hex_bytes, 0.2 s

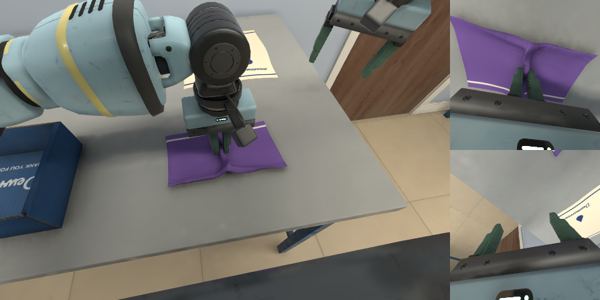R 220 232 357, -3 98 18, -94 -9 34, 91. L -9 342 237, 1 100 -1, -98 1 -19, 10. Base. Head -10 56. Camera 364, 0 83 56, 100 0 0

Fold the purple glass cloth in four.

8008008008008008002C080180174A800800800F27800800800800800
